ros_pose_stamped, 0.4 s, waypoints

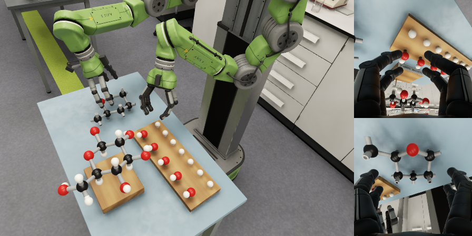R 510 -94 106, -28 19 -94, -57 -82 0, 126, tips 18 -71 147, 18 70 147, -18 70 147, -18 -70 147. L 432 96 111, 34 24 -91, -52 85 3, 38, tips 18 27 146, 18 -27 147, -18 -27 147, -18 27 147. Base. Camera 781 573 716, -47 -50 -73, -78 62 8
right_pose: {position: {x: 0.5103, y: -0.0943, z: 0.1061}, orientation: {x: -0.941, y: 0.293, z: 0.162, w: 0.050}}
right_gripper: {position: 0.1255}
right_thumb: {thumb_x: 0.0184, thumb_y: -0.0710, thumb_z: 0.1468}
right_index: {index_x: 0.0184, index_y: 0.0705, index_z: 0.1466}
right_middle: {middle_x: -0.0184, middle_y: 0.0704, middle_z: 0.1466}
right_ring: {ring_x: -0.0184, ring_y: -0.0704, ring_z: 0.1466}
left_pose: {position: {x: 0.4321, y: 0.0963, z: 0.1105}, orientation: {x: -0.263, y: 0.941, z: 0.072, w: 0.198}}
left_gripper: {position: 0.0384}
left_thumb: {thumb_x: 0.0184, thumb_y: 0.0273, thumb_z: 0.1465}
left_index: {index_x: 0.0184, index_y: -0.0270, index_z: 0.1465}
left_middle: {middle_x: -0.0184, middle_y: -0.0270, middle_z: 0.1465}
left_ring: {ring_x: -0.0184, ring_y: 0.0270, ring_z: 0.1465}
base: {forward: 0.0000, left: 0.0000, turn_left: 0.000}

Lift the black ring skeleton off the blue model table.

right_pose: {position: {x: 0.4917, y: -0.0816, z: 0.0223}, orientation: {x: -0.941, y: 0.294, z: 0.162, w: 0.049}}
right_gripper: {position: 0.1256}
right_index: {index_x: 0.0184, index_y: 0.0707, index_z: 0.1465}
right_middle: {middle_x: -0.0184, middle_y: 0.0707, middle_z: 0.1465}
right_ring: {ring_x: -0.0184, ring_y: -0.0707, ring_z: 0.1465}
left_pose: {position: {x: 0.4311, y: 0.0968, z: 0.1083}, orientation: {x: -0.292, y: 0.932, z: 0.061, w: 0.206}}
left_gripper: {position: 0.0388}
left_thumb: {thumb_x: 0.0184, thumb_y: 0.0269, thumb_z: 0.1462}
left_index: {index_x: 0.0184, index_y: -0.0271, index_z: 0.1466}
left_middle: {middle_x: -0.0184, middle_y: -0.0271, middle_z: 0.1466}
left_ring: {ring_x: -0.0184, ring_y: 0.0271, ring_z: 0.1466}
